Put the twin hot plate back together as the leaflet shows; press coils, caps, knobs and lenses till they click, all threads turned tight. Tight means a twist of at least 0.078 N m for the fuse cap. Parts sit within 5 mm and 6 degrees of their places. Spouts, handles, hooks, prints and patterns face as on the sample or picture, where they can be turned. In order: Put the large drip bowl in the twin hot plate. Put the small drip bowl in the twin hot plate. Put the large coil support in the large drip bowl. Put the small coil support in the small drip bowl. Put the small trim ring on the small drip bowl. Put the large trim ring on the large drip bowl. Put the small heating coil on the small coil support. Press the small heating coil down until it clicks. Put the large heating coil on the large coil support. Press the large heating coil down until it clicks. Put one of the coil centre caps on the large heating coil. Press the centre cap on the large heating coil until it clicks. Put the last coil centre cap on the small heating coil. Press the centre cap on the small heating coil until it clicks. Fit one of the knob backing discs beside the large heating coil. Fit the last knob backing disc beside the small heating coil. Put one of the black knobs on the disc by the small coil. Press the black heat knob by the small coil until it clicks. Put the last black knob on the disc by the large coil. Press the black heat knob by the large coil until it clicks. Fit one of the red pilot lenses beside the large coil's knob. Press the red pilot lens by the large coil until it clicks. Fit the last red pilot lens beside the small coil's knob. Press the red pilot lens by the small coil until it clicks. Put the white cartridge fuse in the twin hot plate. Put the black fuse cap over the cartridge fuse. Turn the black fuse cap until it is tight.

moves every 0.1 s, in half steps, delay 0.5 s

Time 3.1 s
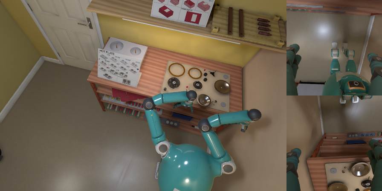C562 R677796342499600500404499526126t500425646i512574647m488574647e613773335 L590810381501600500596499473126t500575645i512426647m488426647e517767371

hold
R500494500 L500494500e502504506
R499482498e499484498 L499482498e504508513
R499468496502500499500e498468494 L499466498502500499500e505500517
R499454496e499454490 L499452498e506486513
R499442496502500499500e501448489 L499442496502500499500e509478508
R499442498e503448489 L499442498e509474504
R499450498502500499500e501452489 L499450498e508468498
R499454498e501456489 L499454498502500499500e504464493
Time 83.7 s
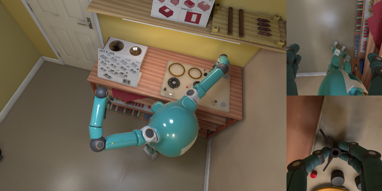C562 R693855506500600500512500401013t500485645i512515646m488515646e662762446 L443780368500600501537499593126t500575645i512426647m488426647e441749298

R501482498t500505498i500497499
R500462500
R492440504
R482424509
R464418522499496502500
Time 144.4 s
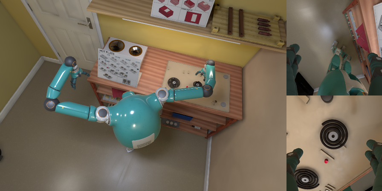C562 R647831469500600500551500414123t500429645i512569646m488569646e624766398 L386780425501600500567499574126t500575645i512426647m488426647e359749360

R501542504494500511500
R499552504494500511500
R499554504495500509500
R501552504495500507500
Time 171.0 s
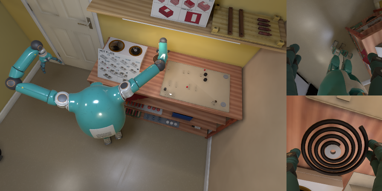C562 R545832531498600500507500400126t500424645i512570646m488569646e536765458 L319780457500600501575499566126t500575645i512426647m488426647e284749396

B520527566
B518524558
B515519547
B511513534
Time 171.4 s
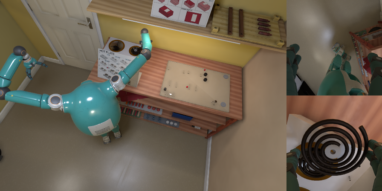C562 R501832559498600499526500403126t500424645i512570646m488569646e507765485 L294780443500600501561499579126t500575645i512426647m488426647e272749376

B506508520
hold
hold
hold
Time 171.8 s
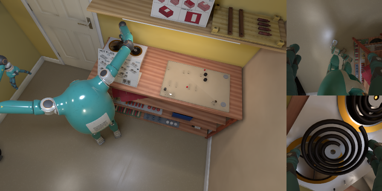C562 R451831578499600499545499411126t500424645i512570646m488569646e472765506 L271780422501600501544499590126t500575645i512426647m488426647e264749352

hold
hold
hold
hold
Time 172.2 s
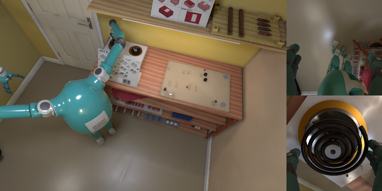C562 R433831582499600499551499414126t500424645i512570646m488569646e459765512 L264780414501600501537499593126t500575645i512426647m488426647e262749344

hold
hold
hold
R499512502
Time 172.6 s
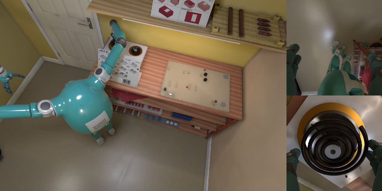C562 R434832582499600499551500414126t500424645i512570646m488569646e459765512 L265780415500600501538499593126t500575645i512426647m488426647e262749344

R499524504
R498530506
R499530504
R499524502
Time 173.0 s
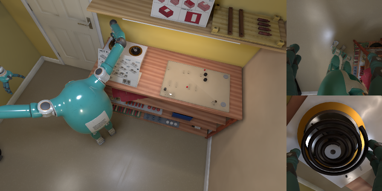C562 R434832582499600499551500414126t500424645i512570646m488569646e459765512 L265780415500600501538499593126t500575645i512426647m488426647e262749344

R500516500
R500508500
hold
hold
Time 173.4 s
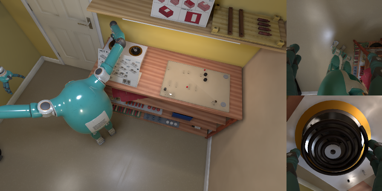C562 R433837582499600499551500414126t500424645i512570646m488569646e458767513 L265780415500600501538499593126t500575645i512426647m488426647e262749344

hold
R500500500
R502502501502500501500
R502506501
